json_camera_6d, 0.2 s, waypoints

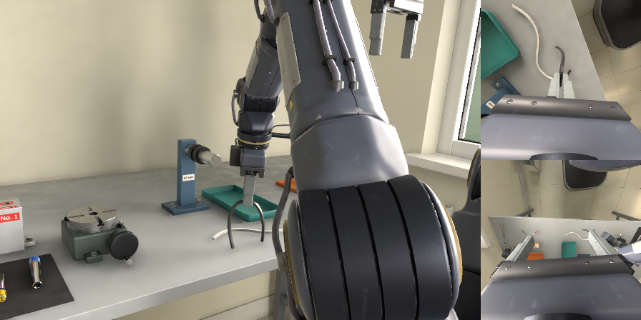R 296 -214 808, -5 97 23, -75 11 -66, 110. L 16 83 878, -9 94 34, 1 35 -94, 5. Camera 1192, 5 -97 -23
{"right": {"position": [0.296, -0.214, 0.808], "rotation": [0.663, 0.203, -0.720, -0.747, 0.114, -0.655], "gripper": 0.110}, "left": {"position": [0.016, 0.083, 0.878], "rotation": [0.996, 0.077, 0.039, 0.010, 0.345, -0.938], "gripper": 0.005}}

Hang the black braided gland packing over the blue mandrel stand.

{"right": {"position": [0.296, -0.214, 0.809], "rotation": [0.663, 0.204, -0.720, -0.747, 0.115, -0.655], "gripper": 0.110}, "left": {"position": [0.009, 0.048, 0.881], "rotation": [0.977, 0.041, 0.208, 0.175, 0.405, -0.897], "gripper": 0.000}}
